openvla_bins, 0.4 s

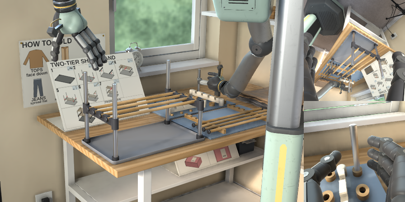R 268 -112 2328, -44 -26 86, 90 -11 43, 43, tips 0 -31 145, 23 30 147, 0 30 147, -23 29 147. L -211 -118 1295, 11 86 50, -90 -13 41, 126, tips 0 76 145, 23 -74 147, 0 -74 147, -23 -74 147. Base. Camera 666, 1 -96 -29

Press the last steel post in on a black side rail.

127 127 132 128 130 128 88 128 128 128 128 128 128 128 128 128 128 128 128 128 128 128 128 128 128 255 128 128 128 128 128 128 128 128 128 128 128 128 128 128 128
